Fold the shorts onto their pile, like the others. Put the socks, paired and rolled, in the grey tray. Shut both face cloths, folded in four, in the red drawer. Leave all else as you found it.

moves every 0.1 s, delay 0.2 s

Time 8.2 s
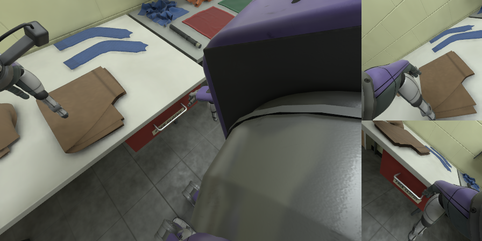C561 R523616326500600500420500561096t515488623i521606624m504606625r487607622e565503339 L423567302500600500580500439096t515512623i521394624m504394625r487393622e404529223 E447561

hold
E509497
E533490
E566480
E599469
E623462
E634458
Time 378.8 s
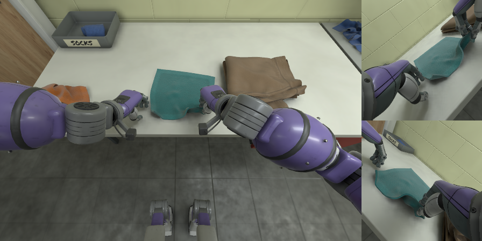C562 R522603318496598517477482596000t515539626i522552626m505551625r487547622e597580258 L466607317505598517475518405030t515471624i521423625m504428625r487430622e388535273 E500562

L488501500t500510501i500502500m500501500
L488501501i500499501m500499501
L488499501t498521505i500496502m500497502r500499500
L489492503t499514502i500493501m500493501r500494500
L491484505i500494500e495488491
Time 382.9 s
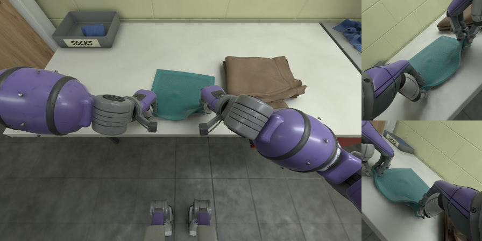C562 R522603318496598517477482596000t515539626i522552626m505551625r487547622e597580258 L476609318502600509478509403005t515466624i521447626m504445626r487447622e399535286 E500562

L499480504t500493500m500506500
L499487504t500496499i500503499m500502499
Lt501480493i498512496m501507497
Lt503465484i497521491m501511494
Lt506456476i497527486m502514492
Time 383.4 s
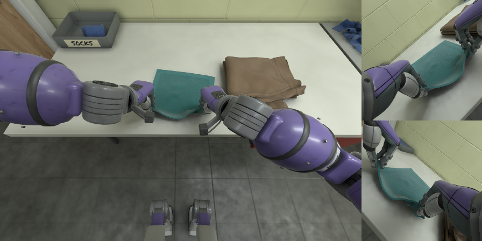C562 R522603318496598517477482596000t515539626i522552626m505551625r487547622e597580258 L475600319502600509478509403000t515464626i522448626m504450627r487453622e397530285 E500562

Lt506457476
hold
Li497526486
R501496501499500500500 L499497502
R503488503497501499500 L498489507499500500500
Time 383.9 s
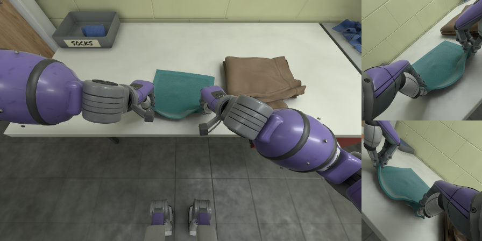C562 R522603318496598517477482596000t515539626i522552626m505551625r487547622e597580258 L476600320502600509478509403000t515462625i521449626m503453625r487453622e397530285 E500562

R505481506496502499500 L497483513498500500500e500483500
R505478507495502499500 L496480515497500501500
R505478507495501499500 L496480514497500501500
R505477507496501499500 L496480514
R505480508495502499500 L496483516497500501500
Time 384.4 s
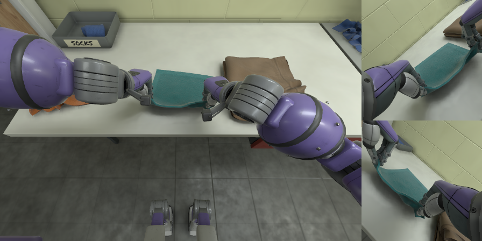C562 R524595320498599511479489597000t515539626i522552626m505551625r487547622e596578263 L474593325501600505478505403000t515461625i521449626m503453625r487453622e397525285 E500562

R504486513493502498500 L498488521494500502500
R503491518492501498500 L501493525492500502500
R503493520492501499500 L502495526491500502500
R503493519493502499500 L501494525491500502500e516488513
R502493518493502498500 L501493525491500502500e517488513
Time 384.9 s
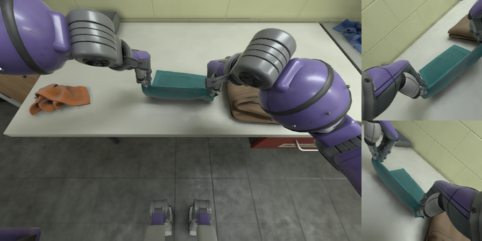C562 R526587326500600500481500598000t515539626i522552626m505551625r487547622e592573273 L473587335499600495478495403000t515461625i521449626m503453625r487453622e399518286 E500562

R503496520492502498500 L502497525491500502500e518493514
R504503523491502499500 L502504526491500502500
R505509525490502499500 L503511527490500503500
R505510526490501498500 L504512527490500503500
R506512526490501498500 L504513527491500503500
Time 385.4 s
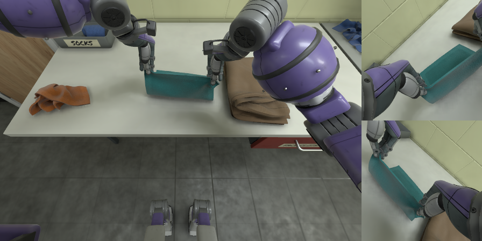C562 R527586337502599484485516598000t515539626i522552626m505551625r487547622e586569282 L475586348495597478478477405000t515461625i521449626m503453625r487453622e409514294 E500562

R506512526489502498500 L503514527491499503500
R506513525490502498500 L503515525491500503500
R505515521491502499500 L502516521492500502500
R504517517492502499500 L501518518492500502500
R503518516493502499500 L500519517493500503500
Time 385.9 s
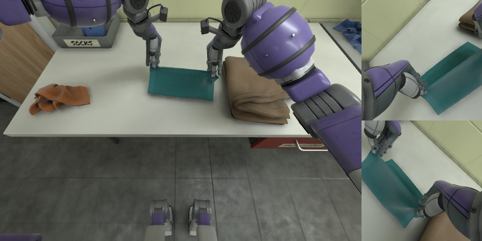C562 R530592349504593465488536593000t515539626i522552626m505551625r487547622e578564290 L478592361491592461479460411000t515461625i521449626m503453625r487453622e425520303 E500562

R504518516494501499500 L501519516493500503500
R504519516493501498500 L501518516493500503500
R504516514494502498500 L501516513494500502500
R503510508497501499500 L500510507
hold
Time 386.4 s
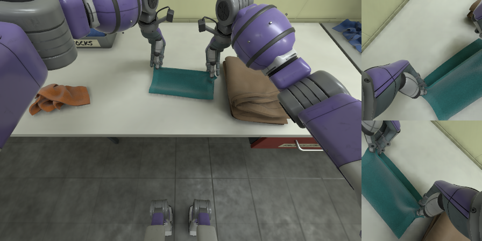C562 R531601357505587451491549587000t515539626i522552626m505552626r487547622e570561295 L479601369488585448481447417000t515461625i521449626m503453625r487453622e445531308 E500562

hold
hold
R503505505501500500500 L499503505502500500500
R504508510502500500500 L500506509505500500500
R504509512503501500500 L500508511506499499500
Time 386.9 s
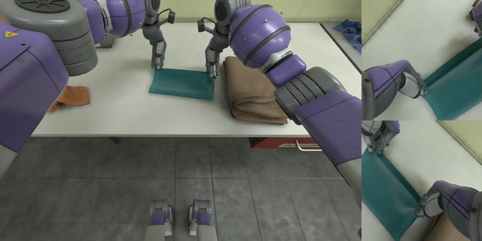C562 R532602358505587450491550586000t515539626i522552626m505552626r487547622e567560297 L479602370488584447481446418000t515461625i521449626m503453625r487453622e453534308 E500562

R503509511503501500500i496473486 L499508511506499499500
R503507508505500500500t504531485i498482492m499494496r500505501 L499505508507500499500t504471485i498516492m502503496r500494500
R503504505507500500500t501506496i499502499m499508499r500511500 L500503505507500499500t501496496i499497498m501489499r500486501
R503503502507500500500t501487499i500515500m499516500r500519501 L499501503507500499500t500514500i500484500m500481500r499479500
R503503502507500500500t502483499i503518499m500518500r500520501 L498501502507500498500t500518500i500481500m501484500r500483500e478491500
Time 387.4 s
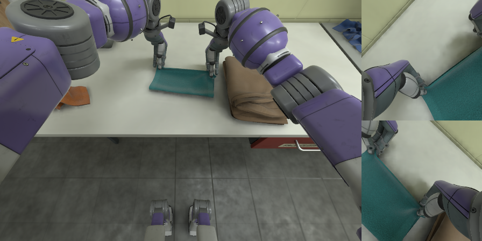C562 R533606364504589455491545589000t514539625i519553626m504552625r487550622e566559297 L480606375490589456480455413000t515460624i521448626m503451625r487450622e453536307 E500562

R502502502508500501500t501481500i502517498m500513500r500512499 L499501502508500498500t500519501i500483499m501485500r501489499
R500502502508500501500t500492500i501507499m500505500r500505499 L500502502507499498500t500508501i500494500m501493501
R501502502507500501500i500501500 L501501502507499498500
R501502502507500500500i499498501e510504494 L501501502507500498500t500499500i500502500
R501502502507500500500t500501500m500499500 L500502501507500499500
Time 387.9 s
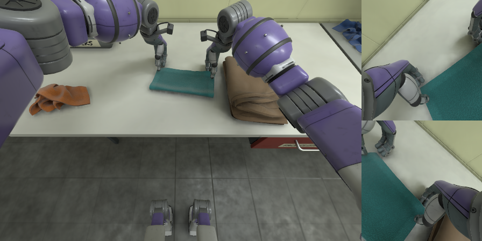C562 R533607366503595468491532594034t515522624i522572625m504571625r487570622e571564294 L480607377493595468480468408034t515478624i521428625m504430625r488429622e443532307 E500562

R501502502507500501500 L500502501507500499500t500499500i500501500
R500502502507500501500 L500501502507500498500
R501501502506500501500 L501501502506500498500
R500501501504500501500
hold
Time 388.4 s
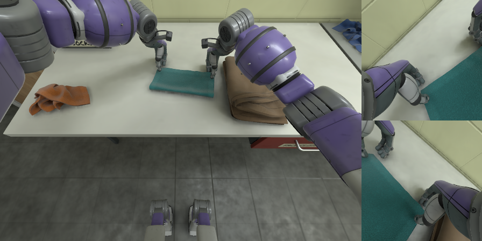C562 R534608367502598481491520598032t515523624i521570626m504570625r487570622e575566290 L480608378495598481479481404032t515477625i521430625m504430626r488429621e436531306 E500562

R500500500
hold
R500497500t500497500i500503500m500503500r500504500 L500498500501500500500t500502500i500498500m500498500r500498500
R500485500502498500500t500495500i500506500m500506500r500506500 L500489500503501499500t500506500i500494500m500495500r500495500
R499472500505496500500 L500479500505500499500
R498465499506496501500 L499474500505500499500
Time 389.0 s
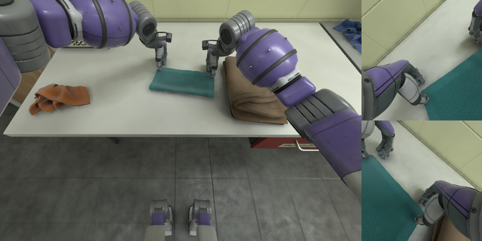C562 R534607367501599483490517598035t515522624i521572626m504571625r487572622e576567289 L481607378496599484479483404034t515477625i521429626m504429626r488428622e435530306 E500562

R499465497505495501500 L498474499505501499500t500501500
R504469490504490501500 L488476496504503499500
R510475482503485501500 L478480491503506499500e469485487
R512477477502483501500 L472481488503507499500e465487484
R513477477502482501500 L472481487503508499500e466487482
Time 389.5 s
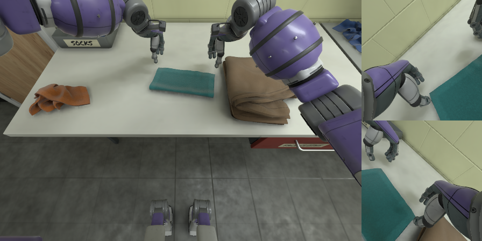C562 R534590365502600493477507597043t515518624i521576626m504576625r487576622e582564289 L477594377498600493475492403043t515482625i521424626m504425626r488424622e426523304 E500562

R513477477502482502500 L471481488502508499500
R512477477502483502500 L472482488502507499500
R513477477502482501500 L472481488502507499500
R512479478502483501500 L474482489502507499500
R508487486501490501500 L483488493501505499500
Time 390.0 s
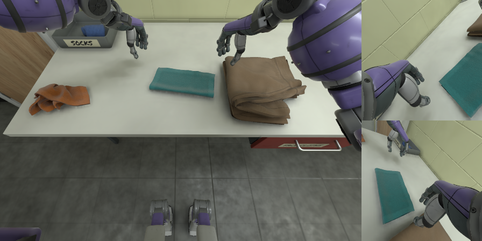C562 R541577352501600499447502585043t515518624i521576626m504576625r487576622e595560281 L462584371499600499462498408043t515482625i521424626m504425626r488424622e408517294 E500562

R503495495
hold
hold
R483505503499495499500t500503500i500497500m500498500r500497500 L492498500500499500500
R466510505499490499500t500504500m500499500r500496500 L484495500500498500500
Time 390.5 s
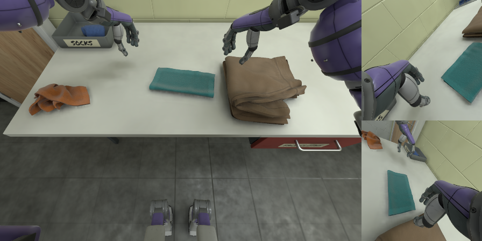C562 R544572347500600500437500578043t515518624i521576626m504576625r487576622e601558278 L456580369500600500456500410043t515482625i521424626m504425626r488424622e401516288 E500562

R458512507499488499500t501516497i500491498m500496499 L480495501500498500500
R459512507499488499500t500501500i500498500m500497500 L480495501500498500500
R459512506499488499500t500509499i500494499m500497500 L481494500500498500500
R460511505500489499500t499494502i500502501m500499501 L481494500500498500500e493496493
R460511506500489499500 L481494500500498500500
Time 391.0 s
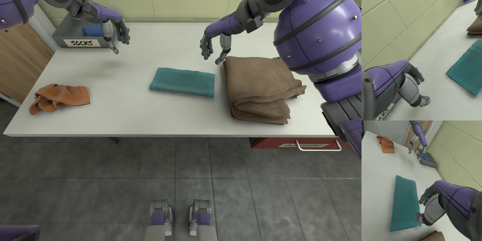C562 R526578351502600498424503564029t516527623i521570625m504572625r487572622e590560286 L448578369500600500459500409043t515482625i521424626m504425626r488424622e398517285 E500562

R460512506499489499500 L481494500500498500500
R459512506499488499500t500497500 L480494500500498500500
R458511506500488499500 L480494500500498500500
R459511506500488499500 L480494500500498500500
R461512506500489499500 L482495500500498500500
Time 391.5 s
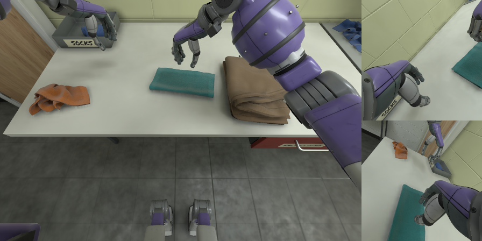C562 R504584354505600497412506546034t515522625i521571626m504572625r487572622e573560295 L437574369500600500463500407043t515482625i521424626m504425626r488424622e394516281 E500562

R465516507500491499500 L489497500
R471519508500492498500 L497499500
R474521508500493498500
R474521508500494499500
R472522508500493499500e467488504 L500500500
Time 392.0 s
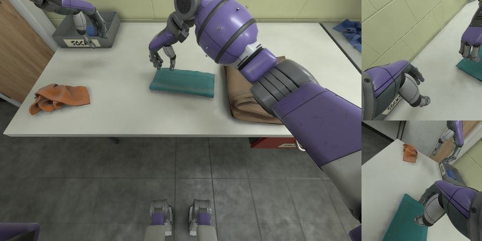C562 R486593358509600497405509530034t515522624i521571626m504572625r487572622e554558300 L431573369500600500465500406043t515482625i521424626m504425626r488424622e392516279 E500562

R475521508500493499500e468483504
R486518506e479488502
R495518502e493496500
R501518500
R501517500e500501500
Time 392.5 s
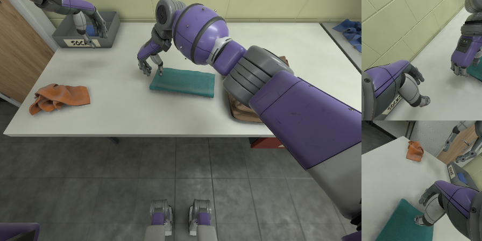C562 R474604361510599498403511520034t515522624i521571626m504572625r487572622e538552302 L432573369500600500465500406043t515482625i521424626m504425626r488424622e392516279 E500562

R500510500500500500500
hold
hold
R501502500t500504500i500497500m500497500r500496500
R502502500t500506500i500495500m500495500r500494500
R503501500500500499500i500494500m500495500r500494500
